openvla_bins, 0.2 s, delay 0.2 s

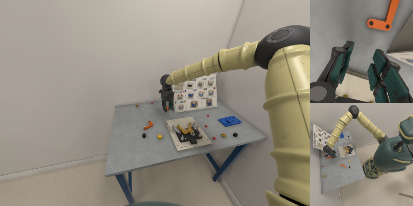R 102 39 821, 10 80 59, 92 -30 25, 38. Base. Camera 576, 0 -82 -57

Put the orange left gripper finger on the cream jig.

126 118 155 129 124 126 87 128 128 128
